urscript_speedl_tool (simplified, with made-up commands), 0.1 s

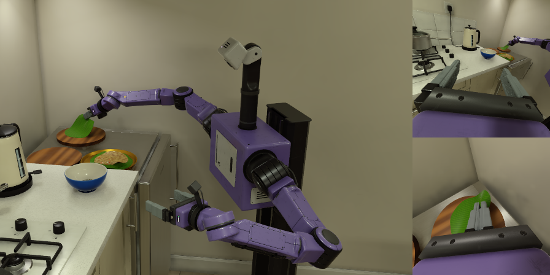R -555 837 2285, -72 55 42, 51 1 86, 3. L -93 682 1201, -72 7 69, 69 5 72, 94. Base. Camera 928, 1 38 93, 100 -3 0

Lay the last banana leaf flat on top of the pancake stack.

right: speedl(in_tool([0.162, -0.090, -0.145, 0.00, 0.00, 0.00]), a=5)
right: rq_move(240)
left: speedl(in_tool([0.000, 0.000, 0.000, 0.00, 0.00, 0.00]), a=5)
left: rq_move(0)
set_base([0.000, 0.000, 0.00])
